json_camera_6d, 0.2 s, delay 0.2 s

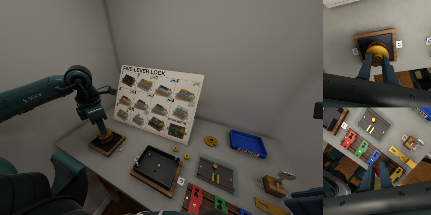R 226 156 174, -7 70 71, 92 -23 32, 12. L -237 85 431, 1 83 56, 66 42 -63, 23. Base. Head 24 34. Camera 401, 0 -83 -56
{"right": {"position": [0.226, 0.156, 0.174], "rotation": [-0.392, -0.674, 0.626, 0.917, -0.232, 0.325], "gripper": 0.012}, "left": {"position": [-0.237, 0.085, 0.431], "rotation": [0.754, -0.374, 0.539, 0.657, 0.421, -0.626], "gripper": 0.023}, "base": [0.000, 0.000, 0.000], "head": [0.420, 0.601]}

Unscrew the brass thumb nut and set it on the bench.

{"right": {"position": [0.226, 0.155, 0.175], "rotation": [-0.392, -0.674, 0.626, 0.917, -0.232, 0.325], "gripper": 0.000}, "left": {"position": [-0.237, 0.087, 0.432], "rotation": [0.383, -0.521, 0.763, 0.924, 0.209, -0.321], "gripper": 0.000}, "base": [0.000, 0.000, 0.000], "head": [0.419, 0.600]}
